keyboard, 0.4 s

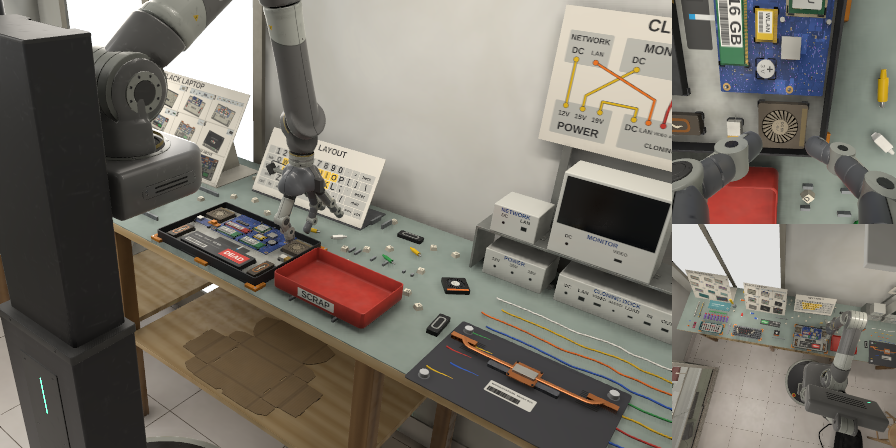R -53 698 1359, 0 100 0, 62 0 79, 41, tips 0 -33 175, 30 125 157, 0 31 178, -30 124 158. Base. Camera 768, 2 45 89, 100 -6 0

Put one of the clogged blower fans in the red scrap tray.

> f27 w1
